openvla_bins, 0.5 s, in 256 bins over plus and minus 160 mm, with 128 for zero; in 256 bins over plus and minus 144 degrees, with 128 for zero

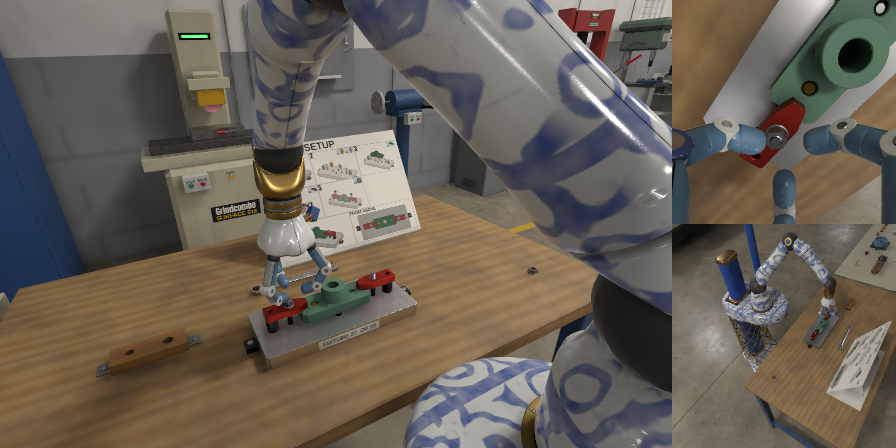R -77 119 613, 3 92 40, 57 31 -76, 32, tips 0 -24 133, 21 12 132, -21 12 133. Base. Camera 449, -4 -91 -41

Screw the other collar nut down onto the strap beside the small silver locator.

224 118 129 140 96 117 58 128 128 128 128 128 128 128 128 128 128 128 128
